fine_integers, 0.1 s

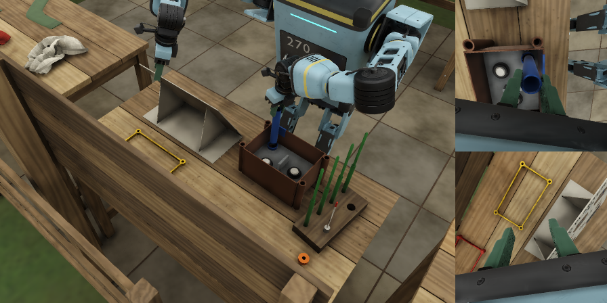R 495 -350 394, 21 -23 -95, -71 -70 1, 53. L 269 -2 255, -5 -15 -99, -95 30 1, 27. Base. Camera 1146 498 1195, -50 -42 -76, -64 77 0
49542,-35028,39377,27488,-11476,4299,5263,26950,-221,25538,17817,-24210,1333,2712,0,0,0

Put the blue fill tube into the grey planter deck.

49509,-35057,39392,27488,-11478,4298,5263,27090,-234,24138,17818,-24216,1332,2261,-6,-18,0
